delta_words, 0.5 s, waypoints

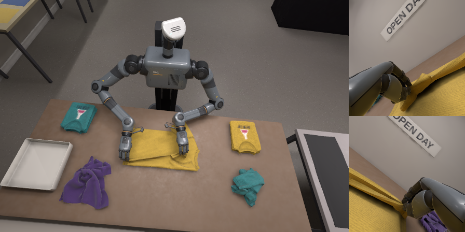R -218 1038 274, -5 81 -58, -5 -58 -81, 0, tips 16 44 121, 24 55 125, 6 57 124, -13 50 121. L 120 1032 317, 9 82 -56, -18 57 80, 0, tips 16 -45 121, 24 -56 125, 6 -56 124, -13 -52 121. Base. Camera 1085, 6 87 49, 100 -7 0

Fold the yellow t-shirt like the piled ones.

R down 16 near 4 tipaway 10 tipright 1t504519491i499483493m500493497r500500500 L left 1 down 17 near 5 tipaway 10 tipleft 2t504481491i499516493m500507497r500500500
